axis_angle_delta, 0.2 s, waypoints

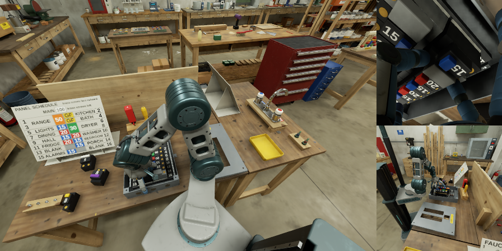R 393 45 92, 26 -14 -96, 47 88 -1, 38, tips 0 -30 157, 98 0 155, 0 28 156, -98 0 155. Base. Head -43 46. Camera -2 107 748, 51 -48 -72, -68 -73 0

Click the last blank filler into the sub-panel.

position: 0.0 0.0 -0.8; rotation: 0.32 -0.93 0.18 0.8; gripper: 2.5; thumb: 0.0 2.0 -0.9; index: 0.1 0.0 -0.1; middle: 0.0 -2.7 -1.4; ring: 0.0 0.0 0.0
base: 0.0 0.0 0.0
head: 0.1 0.0
